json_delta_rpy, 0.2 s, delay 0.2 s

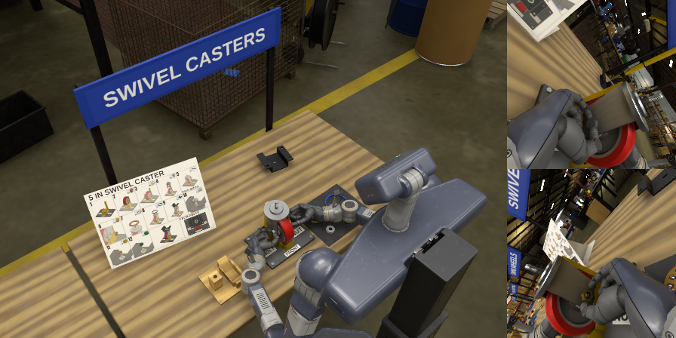R 449 -46 78, 1 100 0, 98 -1 -18, 17, tips 14 25 124, 15 69 125, 6 44 73, -9 40 66, -22 39 60. L 449 32 76, -1 -100 0, -96 0 27, 6, tips 18 -31 106, 19 -61 108, 6 -45 63, -10 -43 56, -22 -42 51. Base. Camera -301 733 1472, 54 -44 -72, -63 -77 -1

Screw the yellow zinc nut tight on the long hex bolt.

{"right": {"position": {"x": 0.7, "y": -0.8, "z": -0.1}, "rotation": {"roll": 0.1, "pitch": -0.1, "yaw": -0.2}}, "left": {"grip": 0.00}}
